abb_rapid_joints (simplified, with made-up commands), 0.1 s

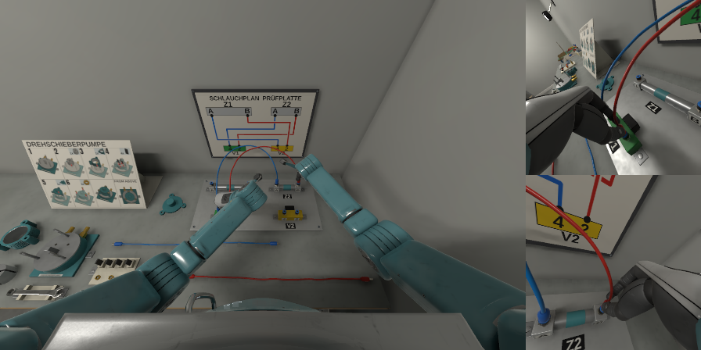R joints 38 7 -34 63 -6 -66 76, 602 -163 100, 15 19 -97, 78 -62 0, 1, tips 16 34 124, 16 57 126, 7 44 74. L joints 25 -1 -43 80 -25 -107 119, 458 125 96, 24 -3 -97, -16 -99 -1, 1, tips 15 -35 125, 16 -58 126, 7 -44 74. Torso joints 493. Base. Head 0 49. Camera 100 0 688, 66 0 -75, 0 -100 0
T_ROB_R: MoveAbsJ [38.0,6.7,-34.3,62.7,-5.9,-65.7,75.8], v10, fine, tool0;
T_ROB_R: g_MoveTo 0.9;
T_ROB_R: Set_thumb [15.5,34.5,124.2];
T_ROB_R: Set_index [16.4,57.2,126.2];
T_ROB_R: Set_middle [6.7,43.7,73.7];
T_ROB_L: MoveAbsJ [25.1,-1.1,-42.6,80.4,-24.6,-106.5,119.0], v10, fine, tool0;
T_ROB_L: g_MoveTo 0.9;
T_ROB_L: Set_thumb [15.0,-34.9,124.7];
T_ROB_L: Set_index [16.2,-57.7,126.0];
T_ROB_L: Set_middle [6.6,-43.9,74.0];
Set_torso [493.5];
Set_base [0.0,0.0,0.0];
Set_head [0.0,48.8];

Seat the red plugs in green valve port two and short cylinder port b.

T_ROB_R: MoveAbsJ [38.0,6.7,-34.3,62.6,-5.9,-65.5,75.8], v10, fine, tool0;
T_ROB_R: g_MoveTo 0.0;
T_ROB_R: Set_thumb [15.0,36.5,124.2];
T_ROB_R: Set_index [16.3,57.0,125.1];
T_ROB_R: Set_middle [6.6,43.7,73.6];
T_ROB_L: MoveAbsJ [25.1,-1.1,-42.6,80.3,-24.6,-106.5,119.0], v10, fine, tool0;
T_ROB_L: g_MoveTo 0.0;
T_ROB_L: Set_thumb [15.5,-40.3,123.7];
T_ROB_L: Set_index [16.6,-50.8,124.5];
T_ROB_L: Set_middle [6.6,-44.1,73.4];
Set_head [-0.1,48.7];
